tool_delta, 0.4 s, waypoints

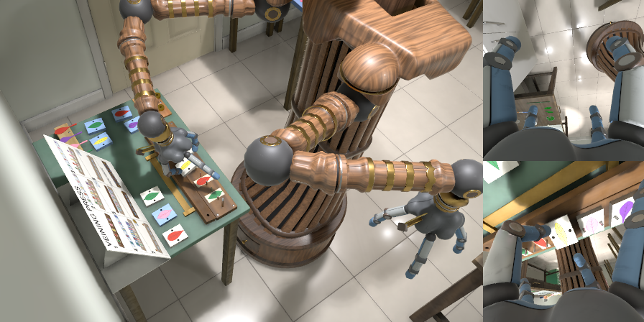R -124 1303 878, 31 93 20, 52 -34 78, 74, tips 0 -46 179, 146 0 158, 0 47 179, -143 0 160. L 514 1038 484, 0 100 0, -95 0 32, 195, tips 0 110 179, 110 0 179, 0 -110 179, -110 0 179. Camera 1383, 5 83 56, 100 -6 0

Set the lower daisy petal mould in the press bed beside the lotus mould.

R499503490513493548483t500509498i498500501m500486496r501500500 L500500500
